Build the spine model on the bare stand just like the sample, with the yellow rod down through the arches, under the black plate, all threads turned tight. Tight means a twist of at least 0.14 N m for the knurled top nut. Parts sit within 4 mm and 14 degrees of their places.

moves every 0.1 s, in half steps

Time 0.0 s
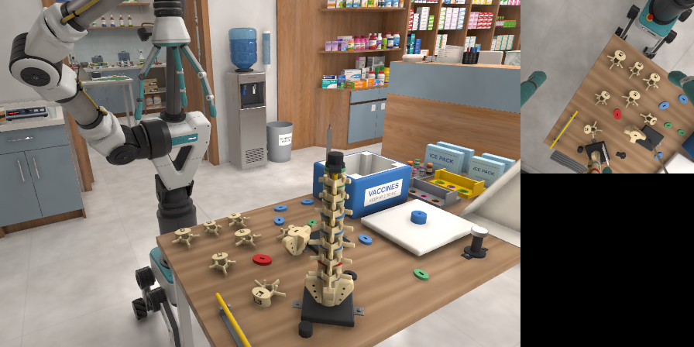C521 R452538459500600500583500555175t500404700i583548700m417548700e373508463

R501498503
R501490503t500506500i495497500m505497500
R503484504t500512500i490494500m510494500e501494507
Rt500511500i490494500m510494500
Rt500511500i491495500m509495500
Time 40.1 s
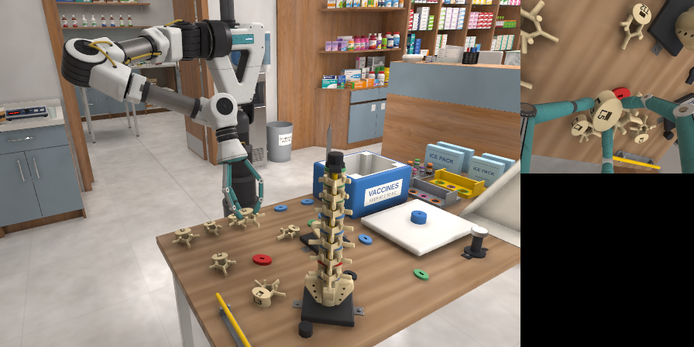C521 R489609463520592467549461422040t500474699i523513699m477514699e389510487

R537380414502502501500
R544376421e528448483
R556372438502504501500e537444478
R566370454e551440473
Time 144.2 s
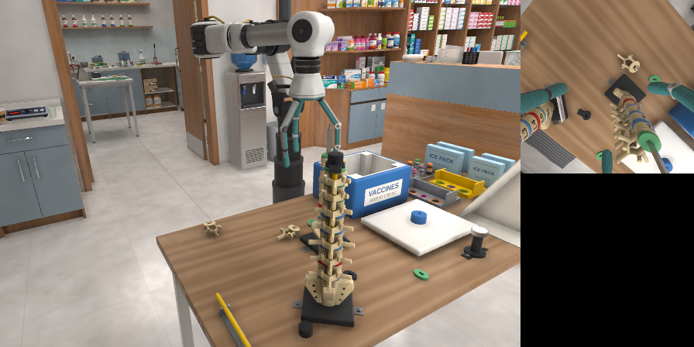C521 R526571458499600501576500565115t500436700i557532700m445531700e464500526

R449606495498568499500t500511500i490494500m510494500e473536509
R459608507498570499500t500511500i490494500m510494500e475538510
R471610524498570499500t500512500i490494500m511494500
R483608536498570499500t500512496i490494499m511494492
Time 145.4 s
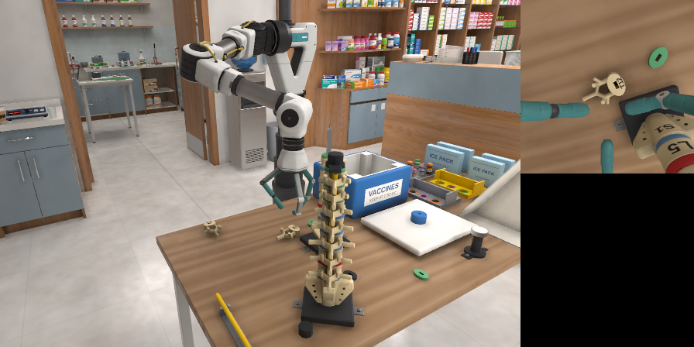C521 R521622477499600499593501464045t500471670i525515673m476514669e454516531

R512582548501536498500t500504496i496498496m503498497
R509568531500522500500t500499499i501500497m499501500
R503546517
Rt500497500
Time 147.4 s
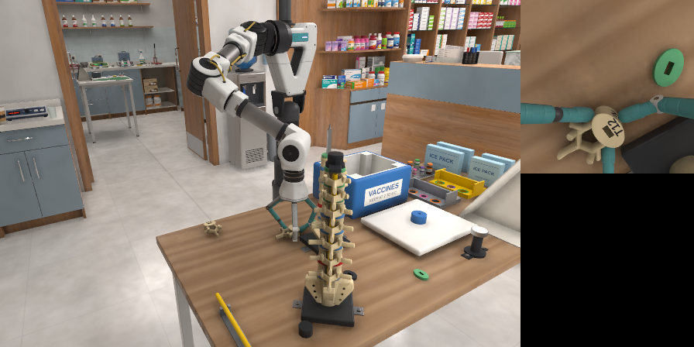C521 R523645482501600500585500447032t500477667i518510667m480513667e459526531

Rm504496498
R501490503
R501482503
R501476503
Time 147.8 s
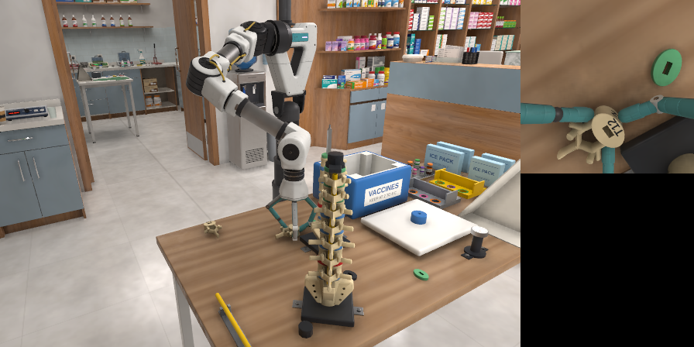C521 R523644482501600500585500447032t500477667i518510667m480513668e458526531

R499472502i497497499
R499460502
R500440504500498500500m505496498
R500412504500488500500t500505498e478460500
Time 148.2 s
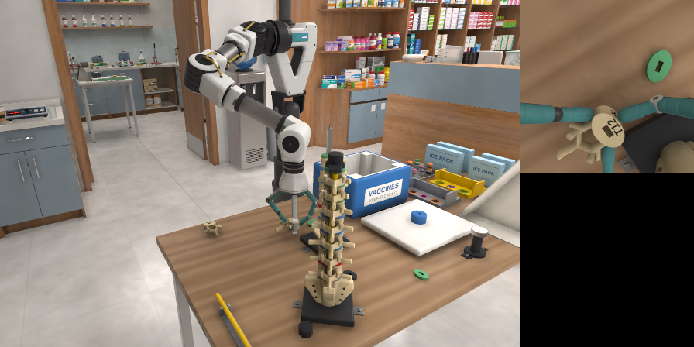C521 R523637482501600500585499447031t500477667i518510667m481512667e456524531

R500384504500476500500
R501364503500464500500m505496497
R498356504500456500500i496497498
R499352502499450502500
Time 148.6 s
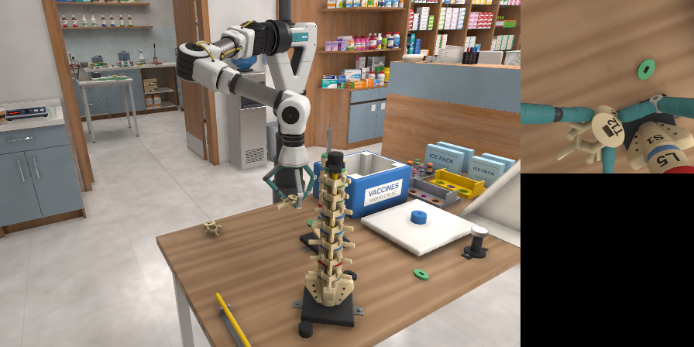C521 R523616482501600499593499464031t500477667i518510667m481512667e451515532

R498350504501448503500
R501348503501448503500e480450506
R500350504502448501500e485452504
R500348504500448500500e490452502
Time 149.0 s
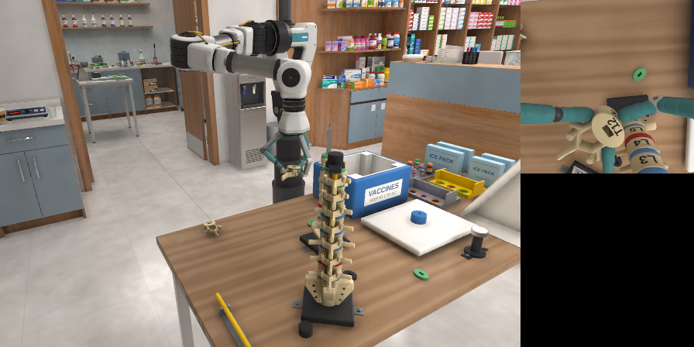C521 R523593482501600500600499493031t500477667i518510667m481512667e447508533

R500350504502446501500
R503350504502446501500
R504350500502446501500
R514352494499442502500
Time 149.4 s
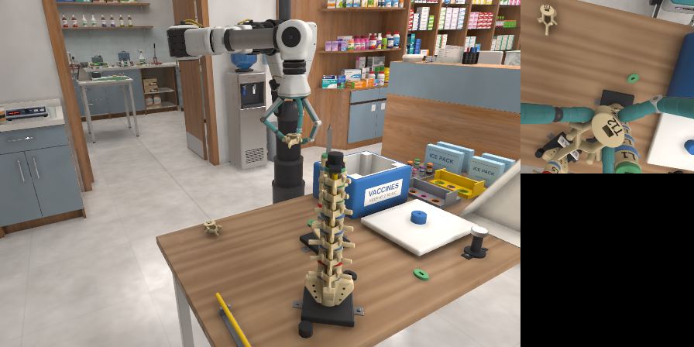C521 R523569482501600500597499522031t500477667i518510667m481512667e446501534

R527358486499438502500
R548372474499436502500
R569390462500434500500e584458463
R589418449500436500500
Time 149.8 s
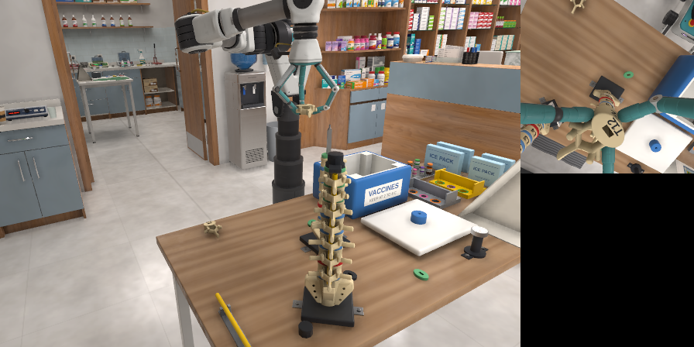C521 R531550477501600500584499555031t500477667i518510667m481512667e454495530

R598444443499440502500
R588480451499454502500m504495498
R566510465499468502500
R537520482498482499500
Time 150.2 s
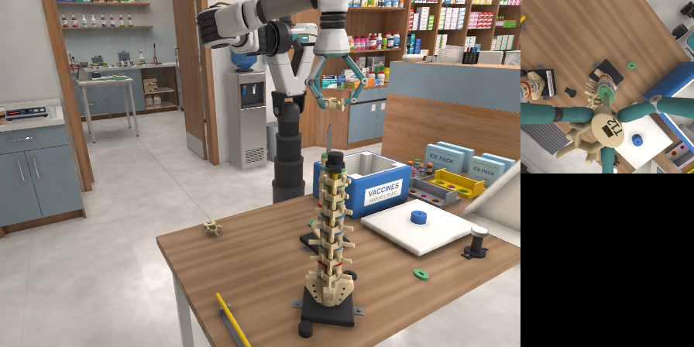C521 R544547469500600501567499574031t500477667i517510667m481512667e471492524

hold
hold
hold
R501498503
hold
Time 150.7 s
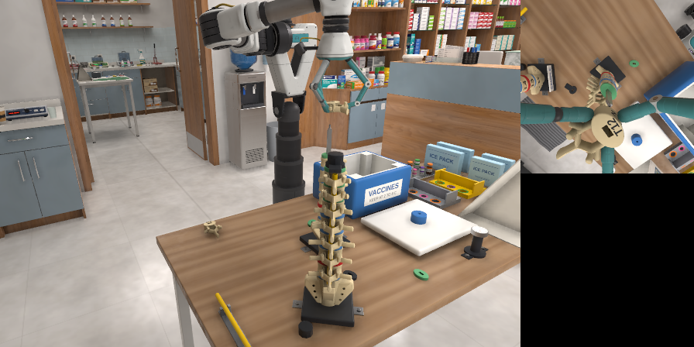C521 R545549469501600500566500576031t500477667i517510667m481512667e473493524

R501500503499498502500
R499516506499488502500
R497534510500476504500
R496546509500478504500
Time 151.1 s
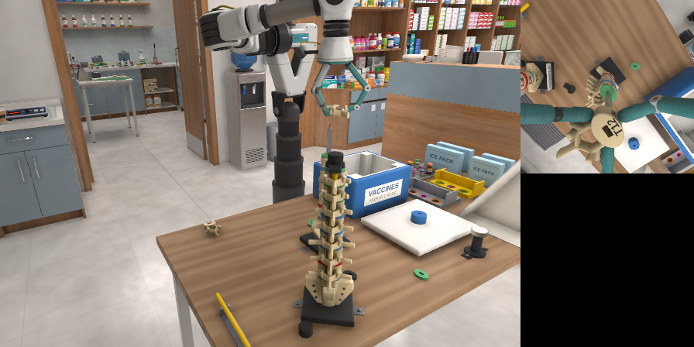C521 R545552469499600500560500580031t500477667i517510667m481512667e472494524

R497550507501484503500
R500544504
R500542504e496510500
R501544503
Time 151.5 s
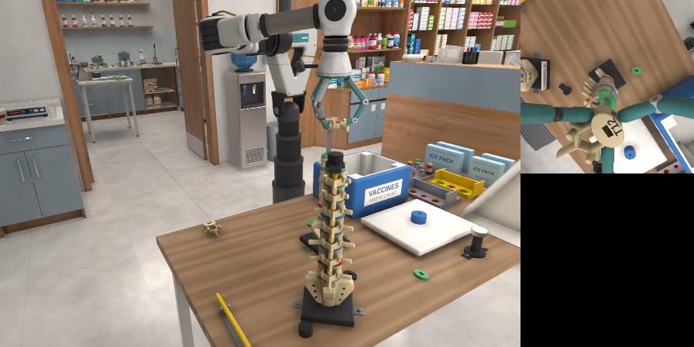C521 R545559469498600500556500583031t500477667i517510667m481512667e472497523

R501552503
R503568504t500506497i497497498
R503578504
R501572503
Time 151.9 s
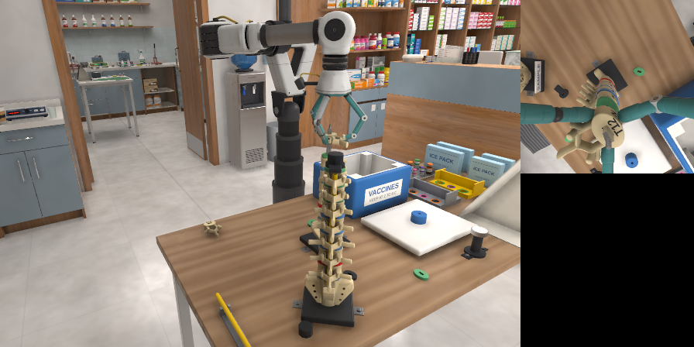C521 R545571469498600501556500583031t500477667i518510667m481512667e471500524

R501554503
R501532503
hold
hold
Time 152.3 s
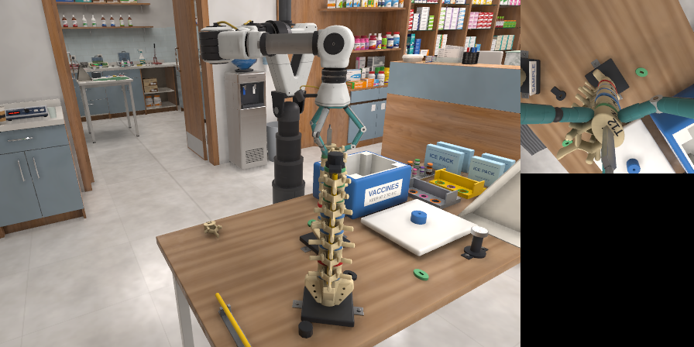C521 R545577469499600500556500583031t500477667i518510667m481512667e471503524

hold
hold
Rt500504498i498497499m504497498
Rt500501500i499499500m501499500
Rt500499500i500501500m499500500
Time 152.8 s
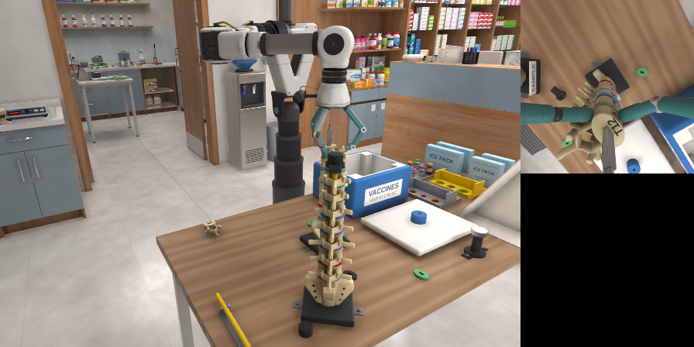C521 R545577469499600500556500583032t500477667i518510667m480513668e471503524

Rt500499500i501501500m499500500
Rt500498500i502501500m498501500
Rt500498500i502501500m498501500
Rt500494501i506503500m495502500
Rt500495500i506503500m495502500
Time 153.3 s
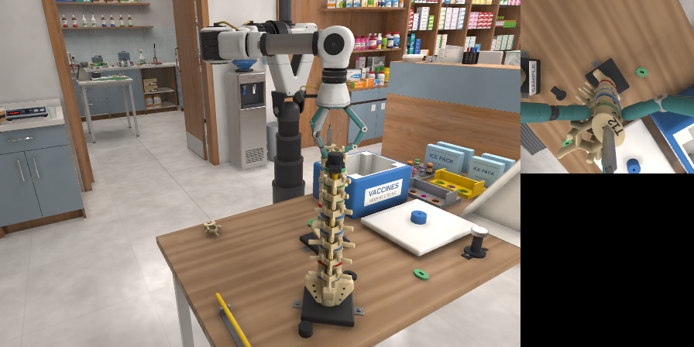C521 R545577469499600500556500583043t500471668i523513667m476515668e471503524

Rt500497500i505503500
Rm499500500
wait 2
R500496504
R500494504
R500488504
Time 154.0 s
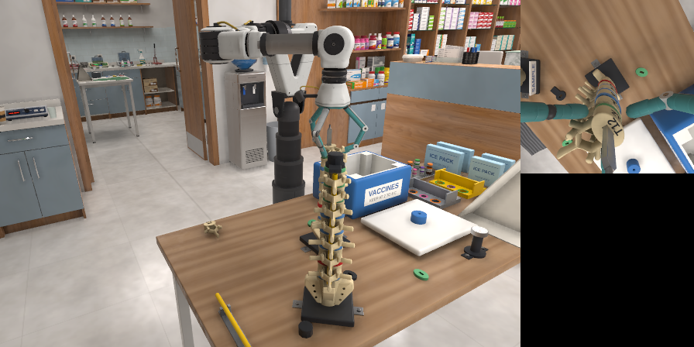C521 R545577469499600500556500583048t500470667i526515667m474515668e471503524

R501468503
R501446503
R501418503
R499398506500502500500
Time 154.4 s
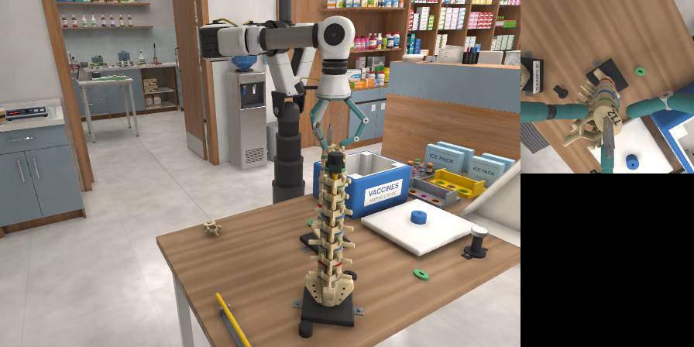C521 R545572469499600500556500583048t500470667i526515667m474515668e471501524

R496384518500510500500e496456500
R492382536500522500500e483452507
R486388562499540502500
R481400586500556500500
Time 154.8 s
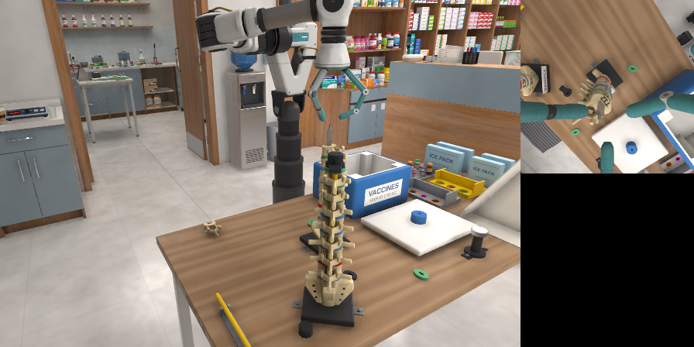C521 R544552473499600500564501577048t500470667i526515667m474515668e469493524

R479422599500570500500
R479442599500578500500
R481472591500582500500
R484502579500584500500
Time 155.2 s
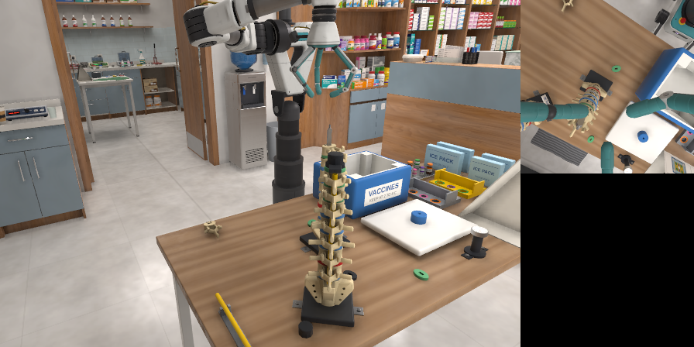C521 R540542488499600499589501546048t500470667i526515667m474515668e460490527

R488538563500586500500e462510515
R491568547500586500500
R496598531503584499500
R498618519501580498500
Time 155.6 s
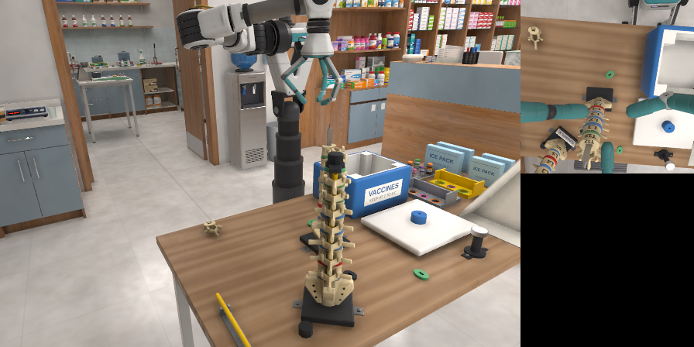C521 R539551496499600499600501500048t500470667i526515667m474515668e455493529

R499632511501578498500
R501636507500576500500
R500638504498576499500e495544502
R500640504499574497500e494544504
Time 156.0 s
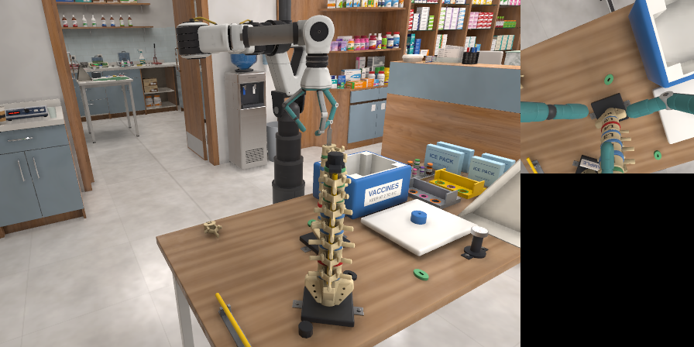C521 R539570497499600500593501463048t500470667i526515667m474515668e454500530

R500640504499574497500e496544503
R500640504499574497500e504548500
R501640503498574499500e506552501
R501640503498574499500e512550499
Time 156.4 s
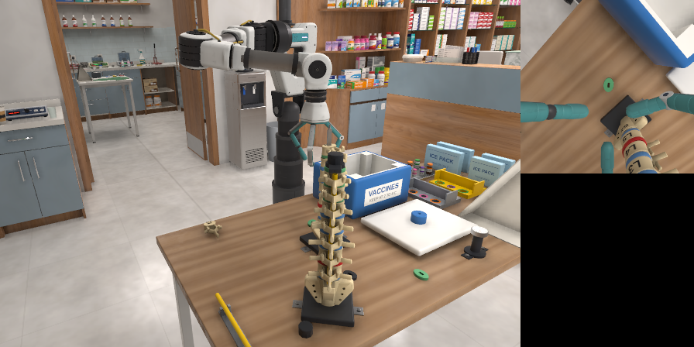C521 R539595497499600501567501426048t500470667i526515667m474515668e454508530

R500640504498574499500
R500640504498572499500
R501638503499570497500
R501634503499562497500
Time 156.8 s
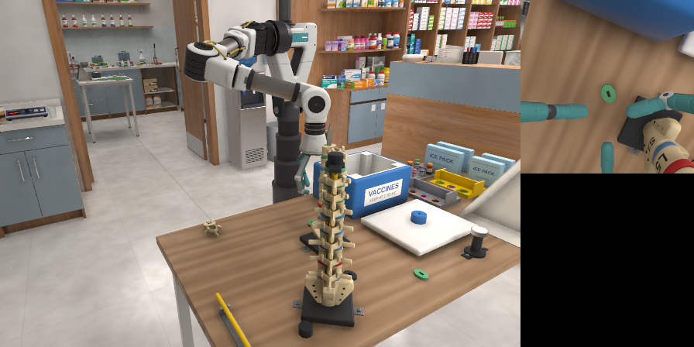C521 R539618497500600501532501405048t500470667i526515667m474515668e458516529

R501616503498546499500
R500592504498528499500
R500558504
R500528504498506499500
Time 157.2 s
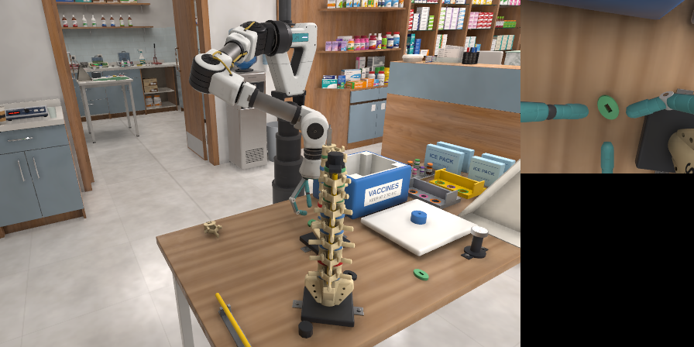C521 R539635497500600501512501401048t500470667i526515667m474515668e461524529

R501508503
hold
hold
hold
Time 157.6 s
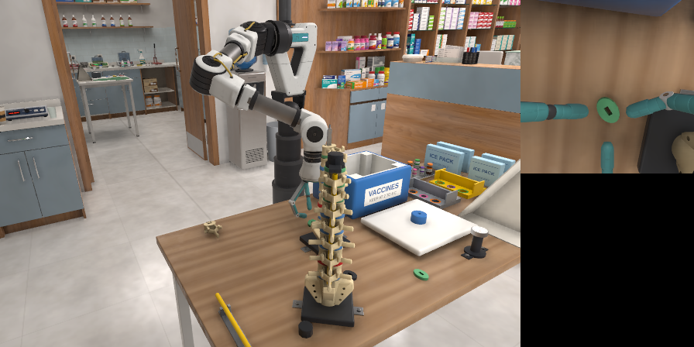C521 R539636497500600500511500401048t500470667i526515667m474515668e461525530

R499524502500496500500t500503500i498499500m502499500e510504498
R499548502500492500500t500505500i496497500m504497500
R499558502t500505500
R501550503t500505500i496498500m505497500
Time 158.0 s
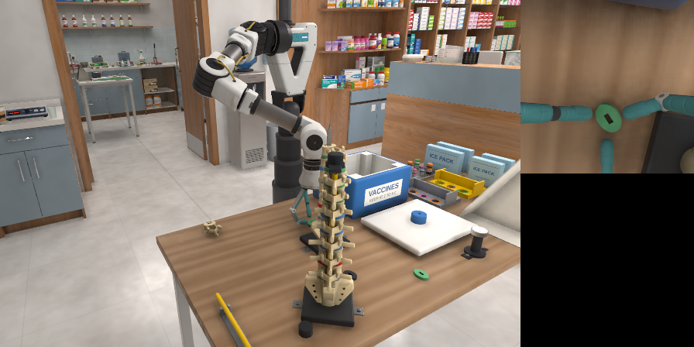C521 R539643497500600500514500401038t500475667i523513667m478513668e464527529

R501530503498498499500t500505500i496498500m505498500
Rt500505500i496498500m505498500
R499506502t500504501i496498501m504497500
Rt500504501i500500501m500499500
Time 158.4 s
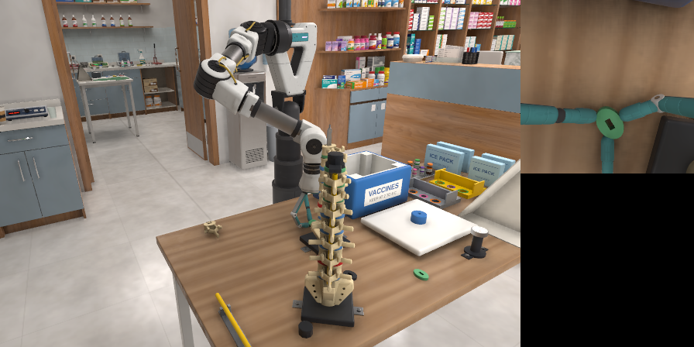C521 R539645497501600500515500401029t500480667i519511668m482510668e465528530

Rt500501500i498499499m502498499
Rt500502498i495497497m505497497
hold
R497502501t500503499m505498498
R499496502t500503500
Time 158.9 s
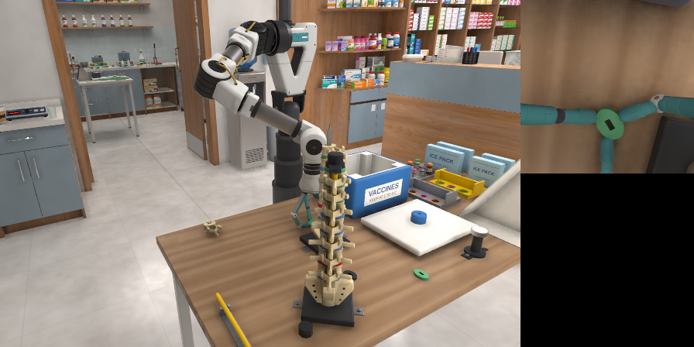C521 R539646497501600500515500401027t500481665i518510666m483509666e465528530

R499490502
R499482502
R499474502
R499456502
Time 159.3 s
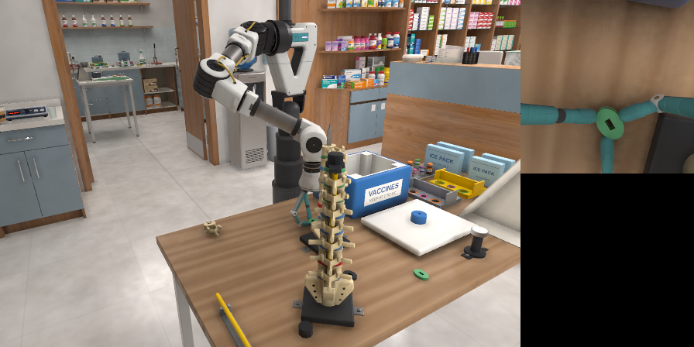C521 R539643497500600500515500401027t500481666i519510667m483510667e464528530

R501438503500496500500
R501410503500484500500
R501384503500470500500
R498366504500456500500e470440499
